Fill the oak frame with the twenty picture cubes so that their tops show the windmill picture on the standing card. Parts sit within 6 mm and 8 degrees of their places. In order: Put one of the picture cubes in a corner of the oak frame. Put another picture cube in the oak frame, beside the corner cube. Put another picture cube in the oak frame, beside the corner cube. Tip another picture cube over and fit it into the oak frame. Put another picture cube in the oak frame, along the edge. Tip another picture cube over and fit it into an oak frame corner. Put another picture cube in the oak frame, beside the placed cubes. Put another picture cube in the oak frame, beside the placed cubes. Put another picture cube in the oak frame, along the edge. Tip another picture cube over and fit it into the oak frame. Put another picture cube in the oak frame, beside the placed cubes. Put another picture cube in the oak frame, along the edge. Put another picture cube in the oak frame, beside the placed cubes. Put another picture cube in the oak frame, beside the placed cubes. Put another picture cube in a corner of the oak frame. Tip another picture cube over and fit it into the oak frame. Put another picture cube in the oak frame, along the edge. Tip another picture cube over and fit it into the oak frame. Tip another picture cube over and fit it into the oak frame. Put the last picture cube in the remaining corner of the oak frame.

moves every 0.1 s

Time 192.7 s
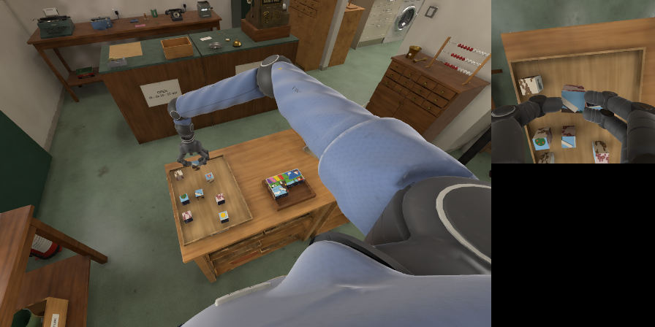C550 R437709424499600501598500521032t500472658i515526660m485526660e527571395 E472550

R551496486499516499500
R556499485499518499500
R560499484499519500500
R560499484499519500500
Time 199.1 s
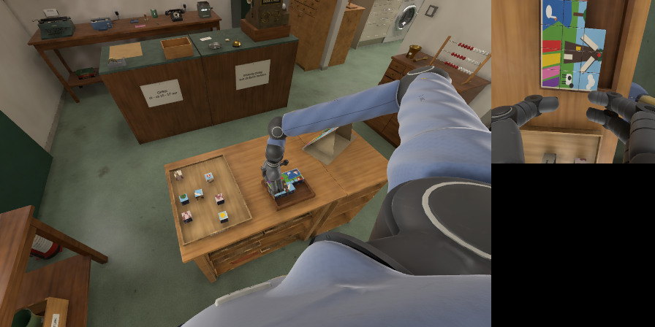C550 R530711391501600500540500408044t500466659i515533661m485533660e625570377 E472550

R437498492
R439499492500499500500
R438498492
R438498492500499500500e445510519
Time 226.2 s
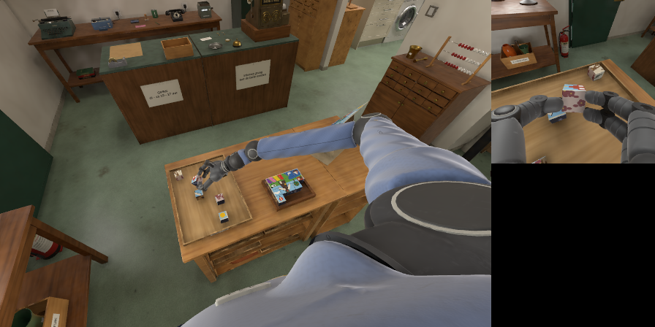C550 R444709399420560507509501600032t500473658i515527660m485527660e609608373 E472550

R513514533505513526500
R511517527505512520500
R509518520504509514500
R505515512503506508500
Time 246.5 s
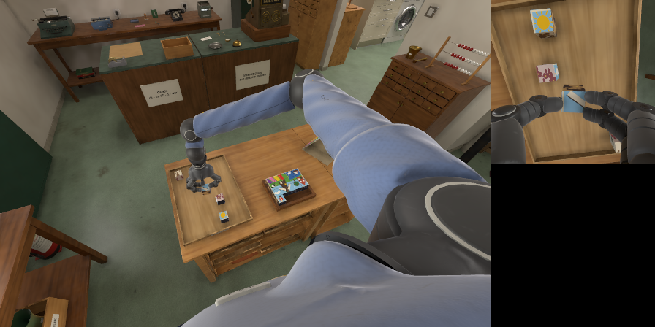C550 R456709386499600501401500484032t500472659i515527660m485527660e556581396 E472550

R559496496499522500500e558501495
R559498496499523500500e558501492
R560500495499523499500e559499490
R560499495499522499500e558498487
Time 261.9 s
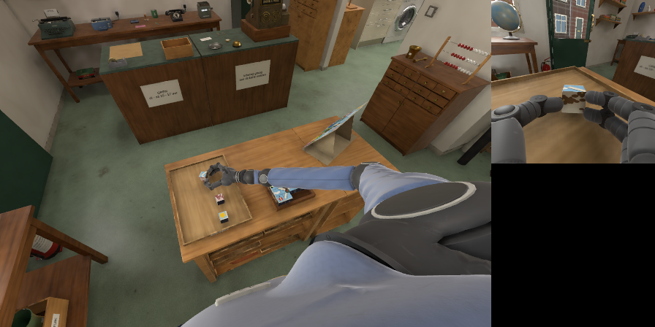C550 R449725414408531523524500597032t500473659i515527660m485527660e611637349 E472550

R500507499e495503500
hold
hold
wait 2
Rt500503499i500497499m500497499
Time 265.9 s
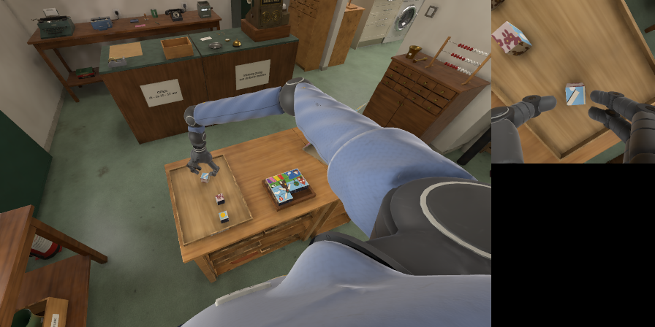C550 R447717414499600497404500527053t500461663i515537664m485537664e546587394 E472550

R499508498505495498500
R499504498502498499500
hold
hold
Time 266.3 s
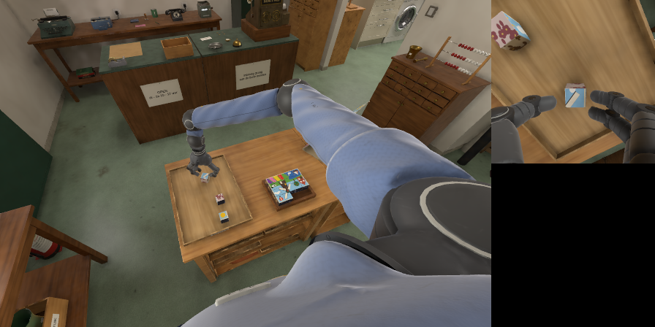C550 R447719414500600500403500524053t500461663i515537664m485537664e544588393 E472550

R499500499501499500500i500499499m500499499
R497507500501496500500t500502499i500499500m500499500
R496514500500493500500t500504498i500498499m500498499
R497513499500495500500t500503498i500499500m500499500
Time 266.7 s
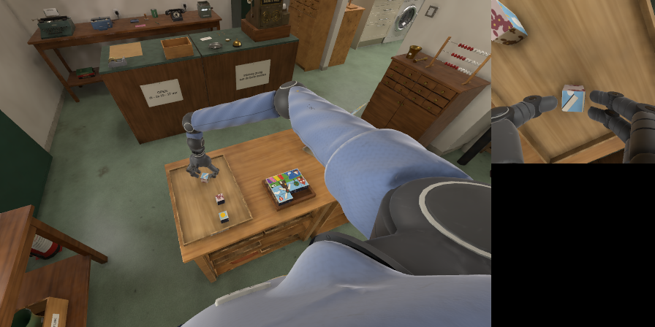C550 R446724414500600500402500517049t500464661i515536663m485536663e542589393 E472550

R498507500t500502499i500498499m500498499
R499501499t500503500i500496499m500496499
Rt500504499i500495498m500495498
R500498499t500500498i500499497m500499497
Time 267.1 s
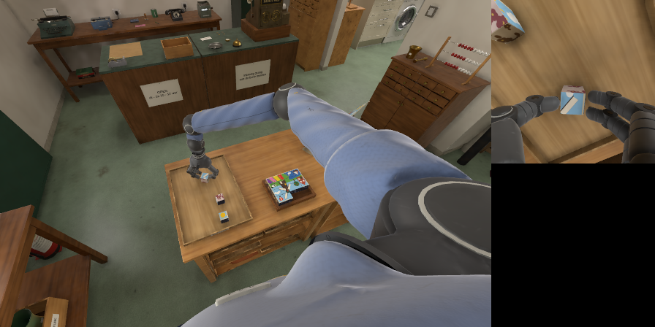C550 R446725414500600500401500517042t500468660i515532662m485532662e541591392 E472550

Rt500498500i500502500m500502500
Rt500498499i500501499m500501499
Rt500507499i500495499m500495499
Rt500510499i500490499m500490499
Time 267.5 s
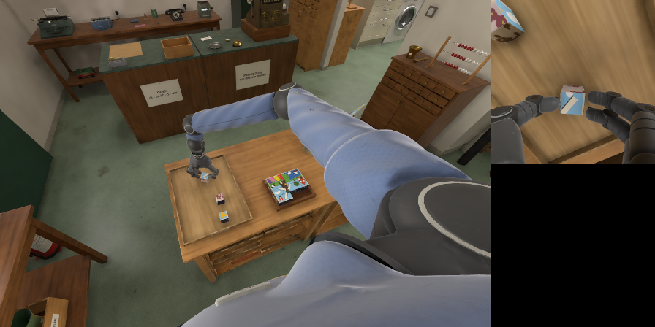C550 R446725415500600500401500517039t500469659i515531660m485531660e541591392 E472550

Ri500492500m500492500
Rt500500499i500500499m500500499
Rt500501498i500500498m500500498
hold
R500498499t500503499i500498499m500497499
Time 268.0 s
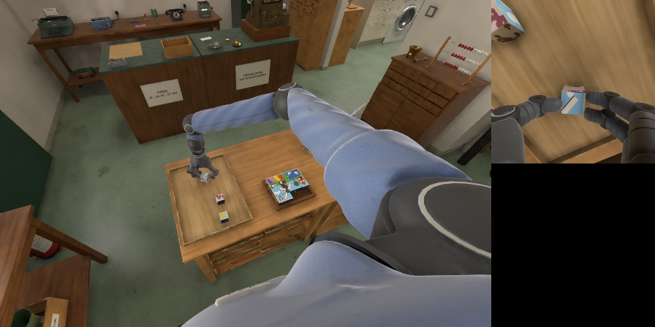C550 R446725415500600500401500517034t500472658i515528659m485528659e541591392 E472550

R500493498
R501487498500499500500
R507477497500496500500i500498500e510485505
R516469495500492500500t500503499
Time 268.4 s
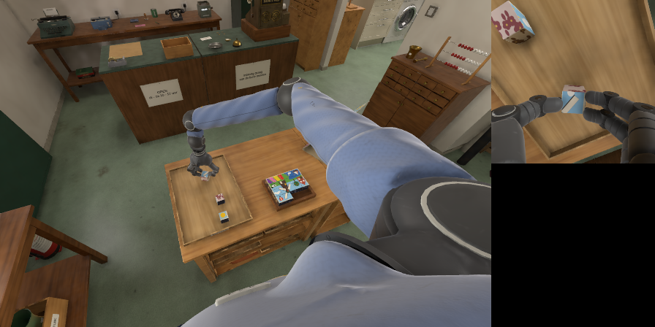C550 R448718414500600501401500513033t500472658i515527659m485527659e544587394 E472550

R528468491500486500500i500497500m500497500
R540474488500480500500t500504498m500497499
R551484486499475499500i500496499m500496499
R558492484499471499500t500505498i500495498m500495498e550482500
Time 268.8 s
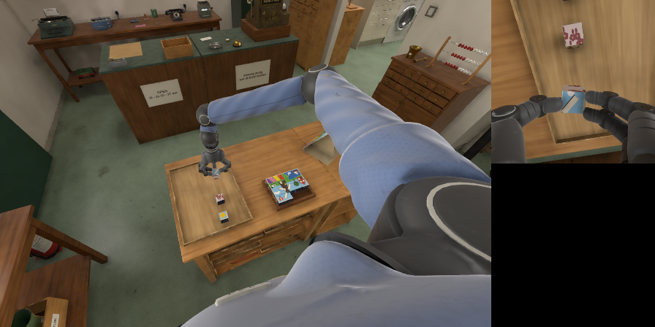C550 R467709409500600501402500480032t500473658i515527660m485527660e562578396 E472550

R561497483499469499500t500506498
R561499484500469500500
R562500483500469499500
R560499483499470499500
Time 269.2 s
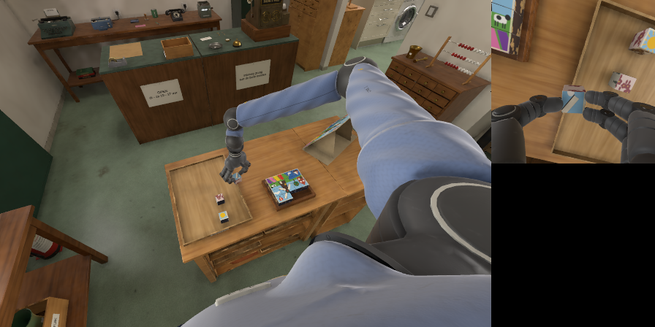C550 R494709402500600501423500437032t500473659i515527660m485527660e587571393 E472550

R559499484499470499500e552488486
R561499483500470500500e551484484
R560498483500470500500e551485481
R560499483500470499500
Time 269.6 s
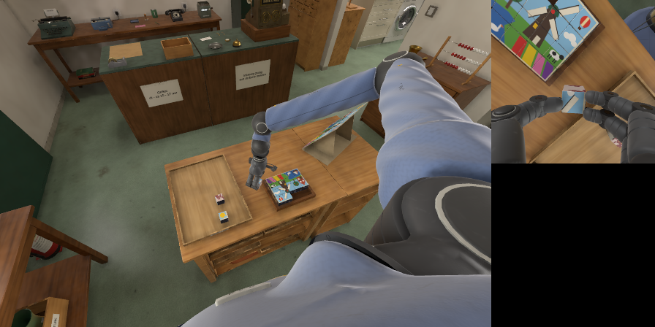C550 R521709395499600501460501408032t500473659i515527660m485527660e610565386 E472550

R560499484500470499500
R560499484499470499500
R560499483499470500500
R558499483500470500500
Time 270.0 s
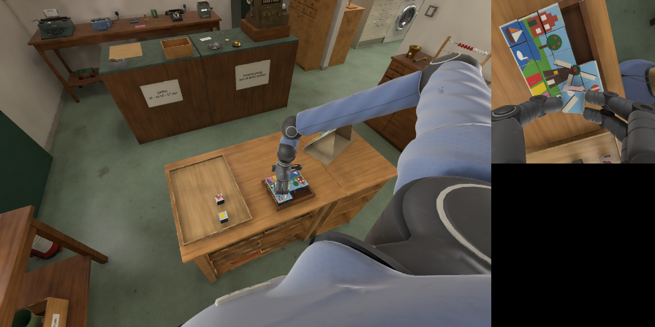C550 R548709388500600500506500400032t500473659i515527660m485527660e633561373 E472550

R552499485500474499500
R543499488500479499500e534491473
R531500491500484500500
R519501494500490500500
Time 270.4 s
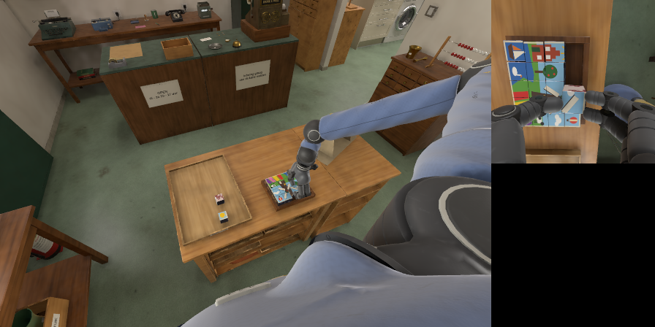C550 R565710384499600500535500406032t500473659i515527660m485527660e648558361 E472550

R509501496500495499500
R503500498
R499500499i500494497m500495499
R499499499
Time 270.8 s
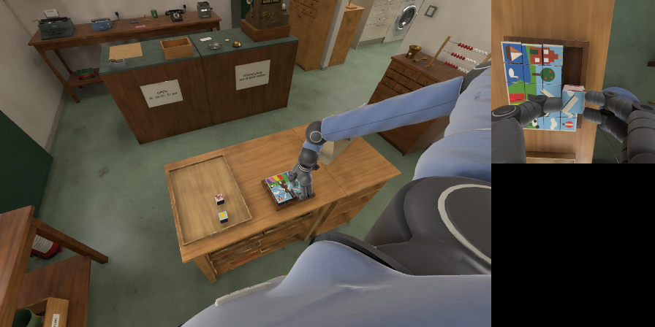C550 R566711384500600500538500407032t500473659i515527660m485527660e649558359 E472550

hold
hold
hold
R499502500
R498506502
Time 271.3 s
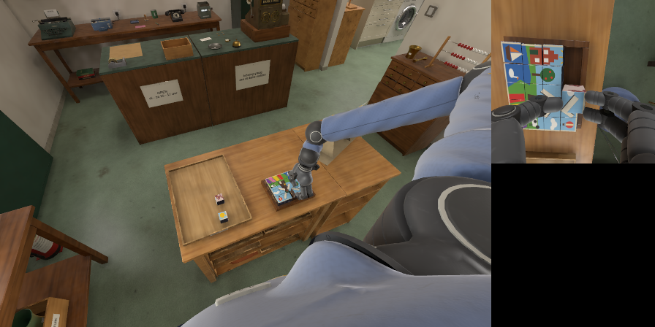C550 R566711384500600500537500407032t500473659i515527660m485527660e649558360 E472550

R498510501
R499512500
R499510500
R498506500
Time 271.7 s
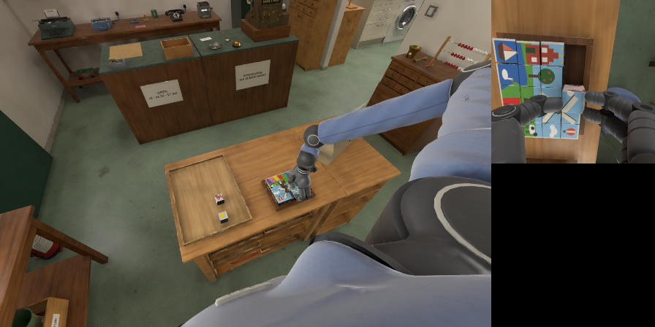C550 R566716385500600500537500407032t500473659i515527660m485527660e647560362 E472550

R498504500
R499504499
R500505499
R500507499
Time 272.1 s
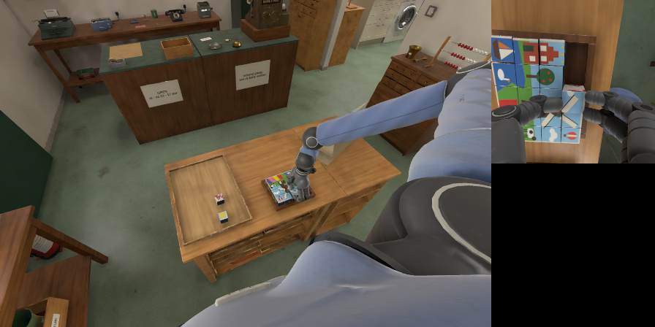C550 R566719385500600500537500407032t500473659i515527660m485527660e645561363 E472550

R499505498
R498502498
R498500499
hold
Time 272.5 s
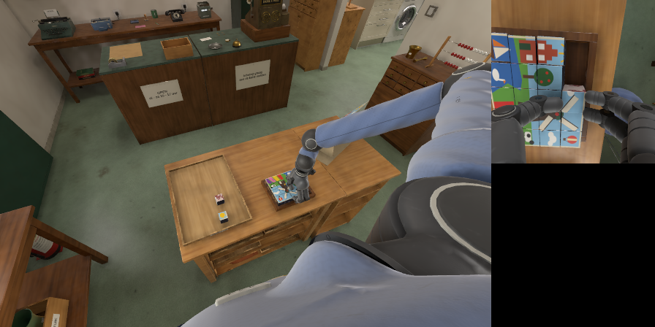C550 R565721385500600500537500407032t500473659i515527660m485527660e644562364 E472550

hold
Rt500503499i500497499m500498499
Rt500501500i500499500m500499500
Rt500498500i500502500m500502500
Rt500497500i500503500m500503500
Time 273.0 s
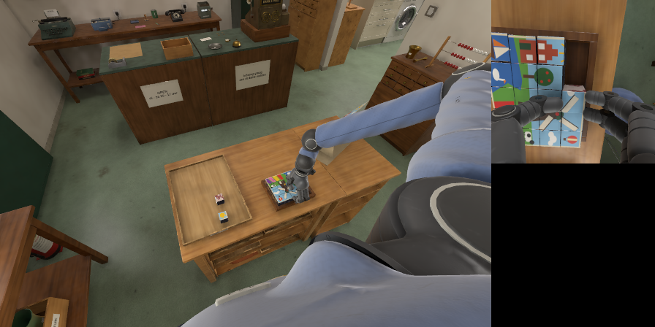C550 R565721385500600500537500407033t500472658i515528660m485528660e644562364 E472550

Rt500495501i500505500m500505500
Rt500495501m500505500
Rt500495501i500502500m500503500
Rt500495501
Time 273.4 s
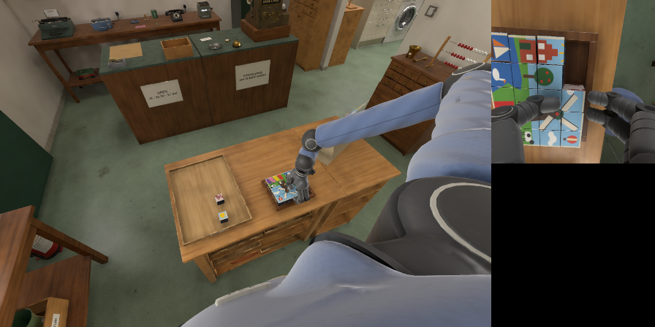C550 R565721385500600500537500407042t500468659i515532660m485532660e644562364 E472550

hold
hold
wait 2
R500496499
R500492499
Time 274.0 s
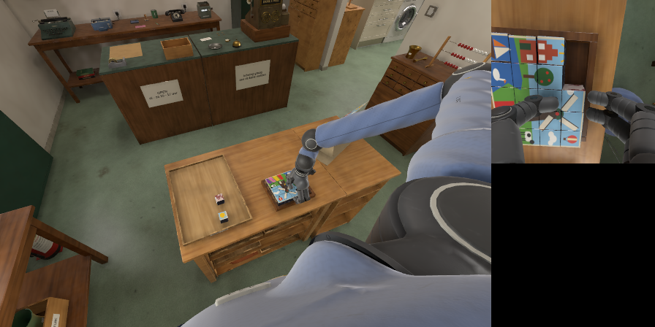C550 R565721385500600500537500407044t500465659i515532660m485532661e645562364 E472550

R498486498500501500500e501492500
R496479498500504500500t500501500e502490499
R490479498500509500500t500501499i500501500e500495500
R481486497499517500500e491502507
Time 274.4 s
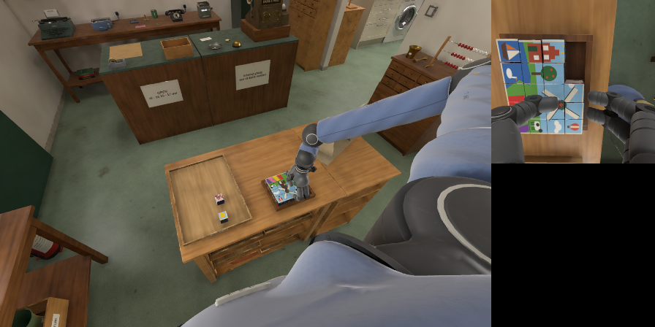C550 R563714385500600500531500405044t500465659i515532660m485532660e646559363 E472550

R472492498499525500500
R464496499500532500500
R460499498500536499500
R459499497500538500500e469509522
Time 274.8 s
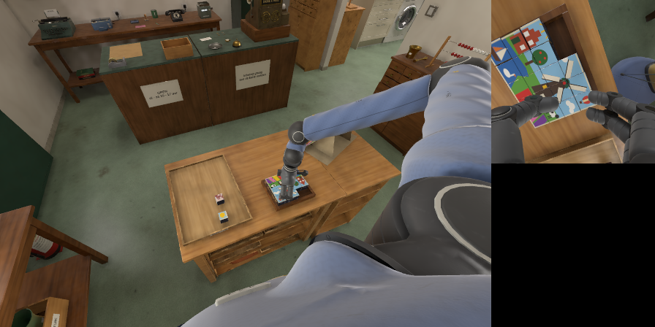C550 R549712385500600500485500401044t500466658i515533660m485532661e636562371 E472550

R458498497500538500500
R459498496500538500500
R460498496500538500500
R460499497500538501500e471511515
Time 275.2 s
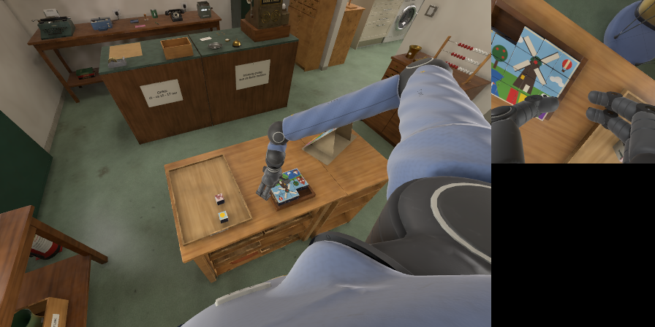C550 R531711383500600500432500427044t500466658i515533660m485532661e622567379 E472550

R459499497500538501500e468511515
R458499497500538500500e467512515
R457498497500540500500e466515513
R458498497500540500500e466513512
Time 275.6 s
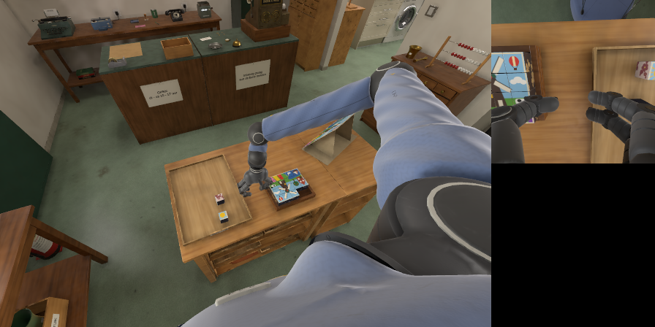C550 R512712383500600500402500478044t500466658i515533660m485533661e607572386 E472550

R457498496500539500500e466513511
R457498496500539500500e466515509
R456499497500541500500e465516508
R455500497500542501500e464515507
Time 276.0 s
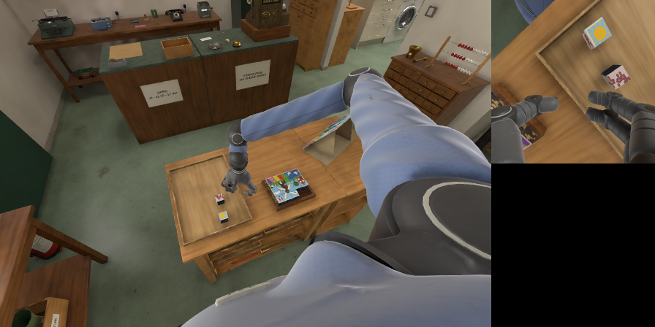C550 R496712382500600500405500532044t500466658i515533660m485533661e590578391 E472550

R456503497500541500500
R457506497500540500500
R462510497501535500500
R471513497501527500500
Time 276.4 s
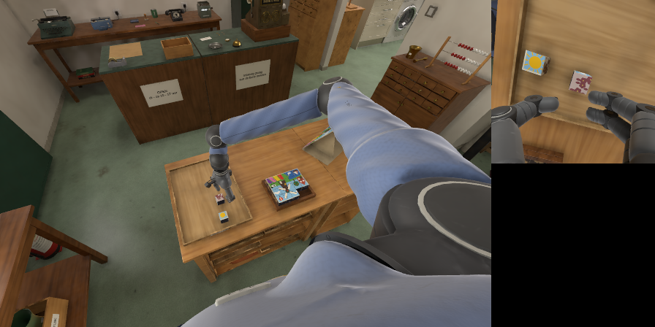C550 R475715381500600500447500585044t500466658i515533660m485533661e574587392 E472550

R482511498501517500500e484511499
R491506498501508501500
R496502499501503501500
R499500499500501500500
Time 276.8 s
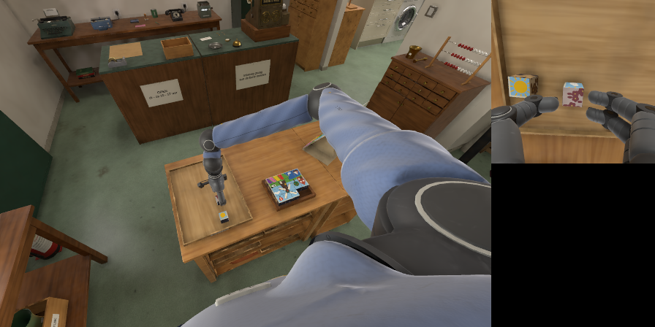C550 R470719381500600500462500593044t500466658i515533660m485533661e569590392 E472550

hold
hold
R500507499
R500514499
